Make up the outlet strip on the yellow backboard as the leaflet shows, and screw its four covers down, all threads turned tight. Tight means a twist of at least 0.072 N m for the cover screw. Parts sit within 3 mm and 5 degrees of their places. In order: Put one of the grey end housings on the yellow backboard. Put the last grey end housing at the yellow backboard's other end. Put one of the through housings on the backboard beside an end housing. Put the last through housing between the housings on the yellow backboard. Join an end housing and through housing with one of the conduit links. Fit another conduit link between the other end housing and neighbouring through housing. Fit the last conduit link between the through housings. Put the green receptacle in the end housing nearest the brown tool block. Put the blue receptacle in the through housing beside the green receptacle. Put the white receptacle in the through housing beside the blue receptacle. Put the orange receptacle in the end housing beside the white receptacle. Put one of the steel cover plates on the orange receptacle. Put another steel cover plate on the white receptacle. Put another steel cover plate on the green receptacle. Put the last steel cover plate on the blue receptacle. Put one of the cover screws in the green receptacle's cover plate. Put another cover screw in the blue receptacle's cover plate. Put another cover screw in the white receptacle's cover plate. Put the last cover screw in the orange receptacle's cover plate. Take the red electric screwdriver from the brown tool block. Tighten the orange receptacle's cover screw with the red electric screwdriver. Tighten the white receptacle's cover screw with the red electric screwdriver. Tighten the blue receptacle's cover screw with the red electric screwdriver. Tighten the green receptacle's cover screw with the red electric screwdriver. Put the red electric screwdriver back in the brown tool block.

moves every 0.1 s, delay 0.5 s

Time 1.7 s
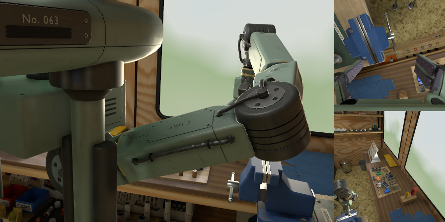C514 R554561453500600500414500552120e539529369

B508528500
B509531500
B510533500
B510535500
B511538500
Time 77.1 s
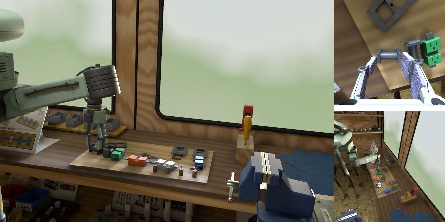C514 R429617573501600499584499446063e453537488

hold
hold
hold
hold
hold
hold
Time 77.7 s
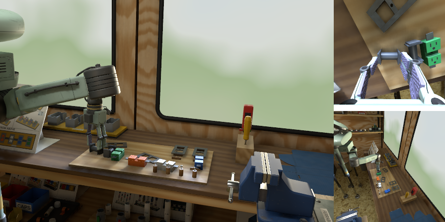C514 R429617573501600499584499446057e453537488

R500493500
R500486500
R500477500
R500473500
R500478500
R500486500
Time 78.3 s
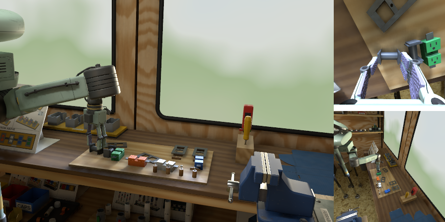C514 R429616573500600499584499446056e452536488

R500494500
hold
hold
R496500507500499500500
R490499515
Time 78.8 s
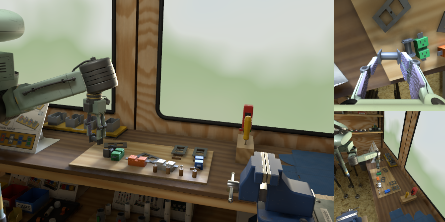C514 R429604573501600499584499446056e450531487

R482497526500497500500
R475496535501496500500e505510543
R472496541501496500500e506519550
R471496542500496500500e500512553
R470495543500495500500
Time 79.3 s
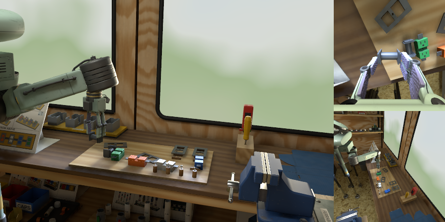C514 R427604576500600499585499447056e451531490

R471495542501495500500
R471496543501495500500
R471496543501496500500
R471495543501496500500
R471495542501495500500
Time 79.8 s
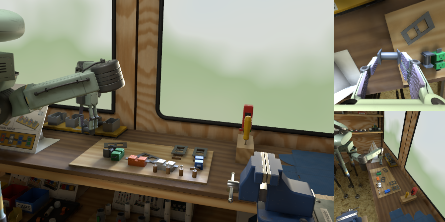C514 R413601598500600499589499454056e452535517

R471496542501495500500
R470495543501496500500
R471495542501496500500
R471495543501495500500
R471496544502495500500
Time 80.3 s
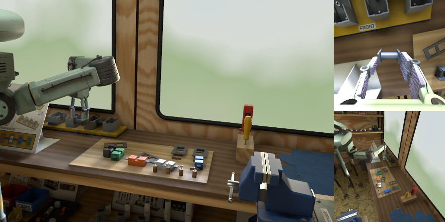C514 R397599622500600499592499461056e442535544

R472496542502496500500
R472496541501496500500
R474497539501496500500
R480502531501497500500
R487506520501498500500
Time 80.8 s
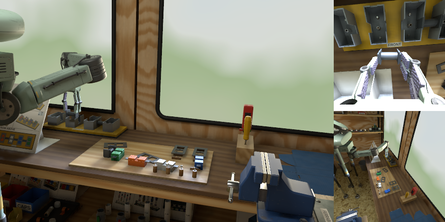C514 R382597645500600499595500470056e425537567

R494509511
R499510504
R501507501501500500500
R501504500
hold
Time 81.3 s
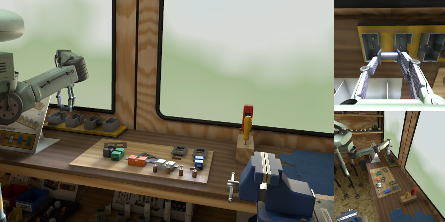C514 R370596663500600499597500475056e407540580

R500502500
hold
hold
hold
hold
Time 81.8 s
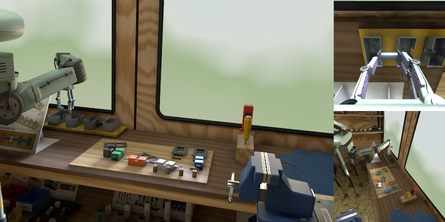C514 R369600665500600500597500476056e405543582

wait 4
R501501499
R501503499
R501505500
R500505500
R500504500
R500503500
R500502500
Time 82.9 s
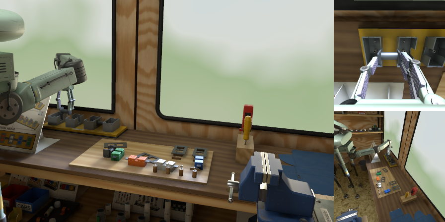C514 R369601665500600500597500476056e406543582

hold
hold
R500506500
R500513500
R500516500
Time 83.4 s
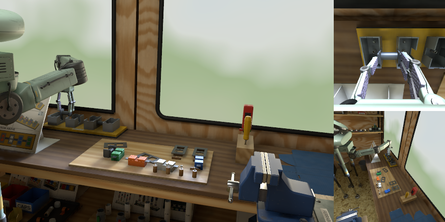C514 R370603665500600500597500476056e406544582

R500515500
R500512500
R501508500
R501503500
hold
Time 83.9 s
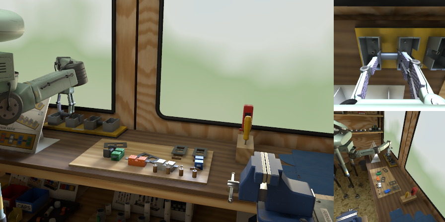C514 R370606665500600500597500476056e406545582

hold
hold
R500500500500500500512
hold
hold
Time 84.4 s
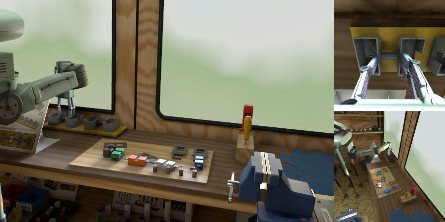C514 R369611665500600500597500476056e407548582

hold
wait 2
R500491500
R501483499500499500503
R504482495500497500500
R510486489500495500500
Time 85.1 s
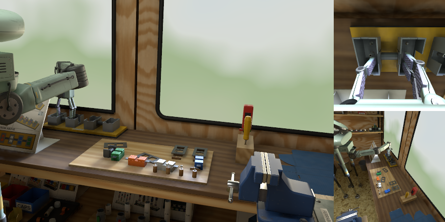C514 R370611665500600500597500476069e407548582

R519491478500490500500
R527497468500485500500
R531500462499483500500
R532500461499482500500
R534500460499481500500
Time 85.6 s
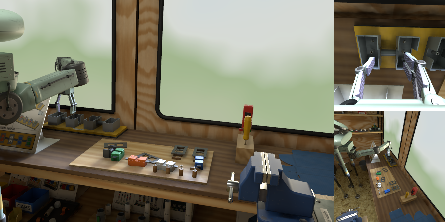C514 R371604662500600500598500480072e409544580

R534501460499481500500
R533501460499482500500
R533501460499482500500
R533500460499482500500
R534501459499481500500e526505457
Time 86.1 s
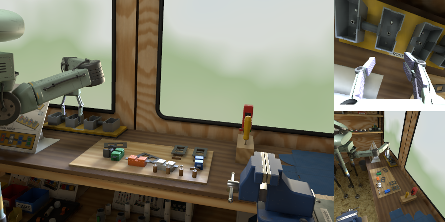C514 R385603644500600501600500508072e427541567

R533501460499481501500e524507455
R533501460499481500500e521507454
R533500461499482500500e517505454
R533500461499482500500
R533500460499481500500
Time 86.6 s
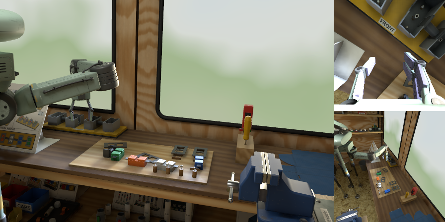C514 R403603622501600501591499541072e444540544

R533501460499481500500
R533501461499482500500
R534500460499482500500
R533500460499482500500
R531501462499483500500
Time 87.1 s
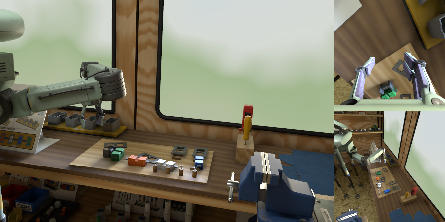C514 R422603597500600501568499573072e455544513

R526503469499485500500
R521504475499488500500
R511509486499493500500
R505512494
R501509499
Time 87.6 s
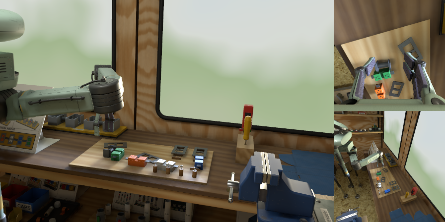C514 R438604578500600501543500590072e455547491

R500505500
hold
R500502501
hold
hold
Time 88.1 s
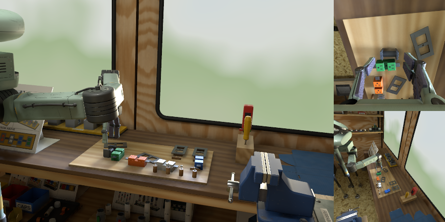C514 R445608568500600500529500596072e453552479

hold
R500505500
R500511500
R501517500
R501519500500500499500
R500516500
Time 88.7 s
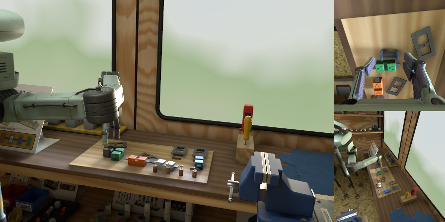C514 R445609568500600500529501596072e454552479

R499511500
R500505500
hold
hold
R500500500500500500476
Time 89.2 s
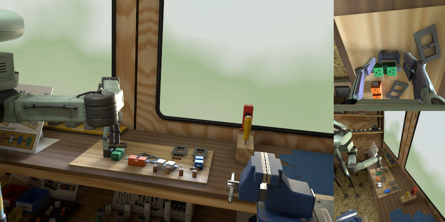C514 R445615568500600499529500596072e454555479

hold
hold
hold
hold
hold
hold
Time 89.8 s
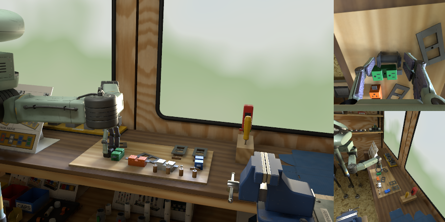C514 R445618569501600500529500596069e454556479

hold
hold
hold
R500493500
R500486500
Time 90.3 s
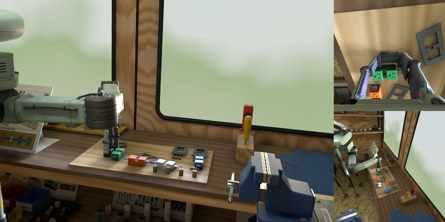C514 R445618569501600500529500596057e454556479

R500478500
R500474500
R500477500
R500486500
R500493500
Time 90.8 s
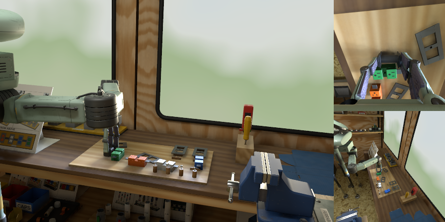C514 R445615568501600500529500596056e454555479

R500498500
hold
hold
R496500506500503500500
R492499514500507500500
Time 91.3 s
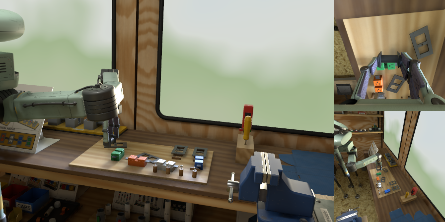C514 R445606568501600500529500596056e453550479

R486497525500512500500e505498527
R481496533501516500500
R479496537501517500500
R477496538501518500500
R478496537500518500500
R478496538500519500500
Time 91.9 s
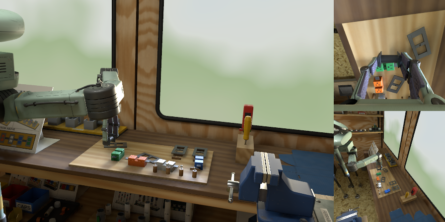C514 R443605573501600499536500593056e455549486

R478496538501518500500
R478496538501518500500
R478496537501518500500
R478496538501518500500
R478496538501518500500
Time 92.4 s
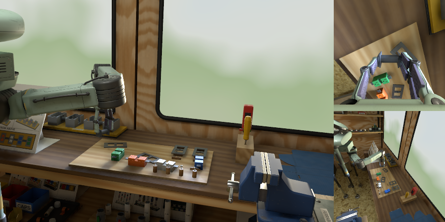C514 R432603593500600499565501576056e455545509

R477496538501518500500
R478496537501518500500
R478495538501518500500
R478496538501518499500
R478496539501518499500
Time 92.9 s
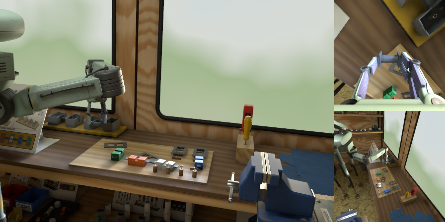C514 R420601614500600500587500549056e450542532

R478496538501518500500
R478496538501518500500
R478496537501518500500
R479497535500517500500
R483501529500514500500
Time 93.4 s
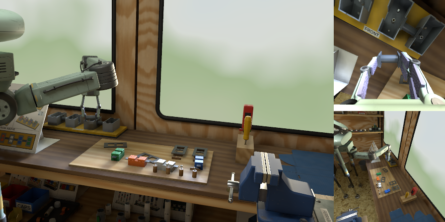C514 R409599635500600500599500517056e438540553

R488506521501510499500
R495509511501506499500
R499510504501502500500
R500508500
R500505499
